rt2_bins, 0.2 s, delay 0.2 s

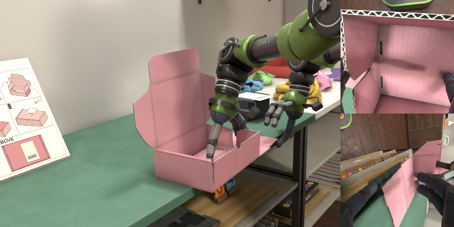R 378 -174 846, 24 82 -53, 14 51 85, 66, tips 0 -42 145, 12 41 147, -12 41 147. L 462 -13 842, 5 -15 -99, 14 98 -14, 126, tips 0 84 140, 12 -84 141, -12 -84 140. Base. Camera 112 851 1189, 49 -83 -26, -87 -49 -6

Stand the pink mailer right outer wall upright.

0 129 132 148 130 119 128 106 128 127 128 128 128 128 128 129 128 129 136 128 123 128 128 0 128 123 130 128 134 129 128 134 129 128 128 128
